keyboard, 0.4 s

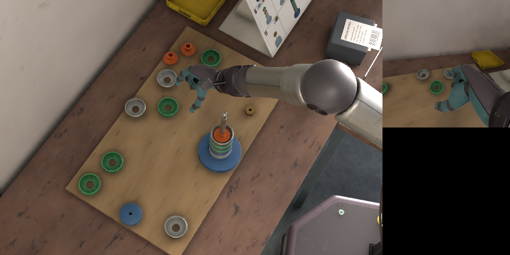R -1 1379 730, -45 87 -21, -42 0 91, 51, tips 15 2 125, 15 92 126, 6 44 74, -10 40 66, -21 39 60. Camera 1500, 1 91 42, 100 -1 0

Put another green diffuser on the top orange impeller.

> a32 f47 w9 q2
